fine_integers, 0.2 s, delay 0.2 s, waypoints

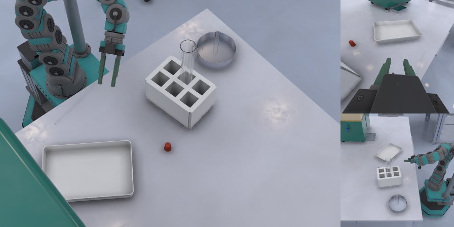R 419 0 873, 50 -64 -58, -80 -61 -1, 36. Camera 1335 -492 2391, -38 33 -86, 64 77 1
41926,14,87270,22252,-11086,11528,3591

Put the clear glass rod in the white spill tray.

37654,-7964,82809,21034,-14444,8924,2891
